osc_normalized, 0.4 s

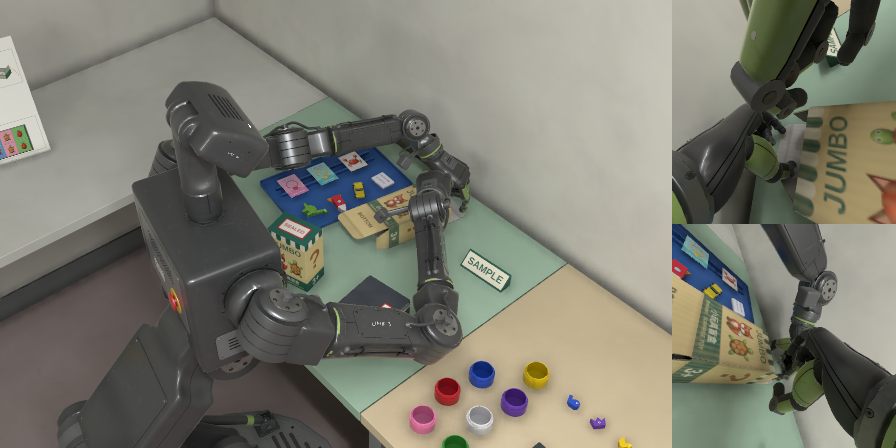R 581 121 94, 44 19 -88, 38 85 37, 31, tips 16 15 107, 16 79 109, 6 44 74, -10 40 66, -22 39 59. L 661 170 16, 2 0 -100, -60 80 -1, 31, tips 11 -16 124, 15 -79 125, 6 -44 72, -10 -41 64, -21 -39 58. Base. Camera -266 -1049 1396, 33 65 -69, 88 -47 -2

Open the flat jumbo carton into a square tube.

[0.006, 0.005, -0.006, 0.000, 0.000, 0.000, 0.35, 0.000, 0.000, 0.000, 0.000, 0.000, 0.000, 0.000, 0.000, 0.000, 0.000, 0.000, 0.000, 0.000, 0.000, 0.000, 0.006, 0.001, 0.124, 0.000, 0.000, 0.000, 0.33, 0.000, 0.000, 0.000, 0.000, 0.000, 0.000, 0.000, 0.000, 0.000, 0.000, 0.000, 0.000, 0.000, 0.000, 0.000, 0.000, 0.000, 0.000]
